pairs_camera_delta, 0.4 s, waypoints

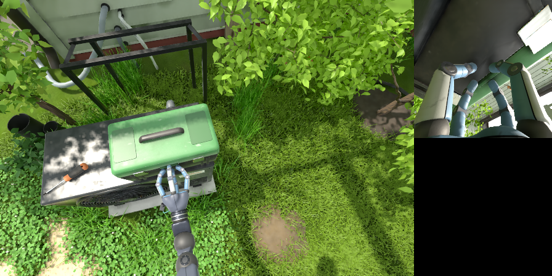R -137 125 748, -25 -90 35, 0 -37 -93, 38, tips 0 -27 147, 27 0 147, 0 27 147, -27 0 147. Base. Camera 1397, 0 -36 -93

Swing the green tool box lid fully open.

position x=+0 y=-9 z=-22 rotation rx=+0.8 ry=-0.2 rz=+0.1 grip=+1 index index_x=+1 index_y=+0 index_z=+0 middle middle_x=+0 middle_y=+1 middle_z=+0 ring ring_x=-1 ring_y=+0 ring_z=+0 | base forward=+0 left=+0 turn_left=+0.0
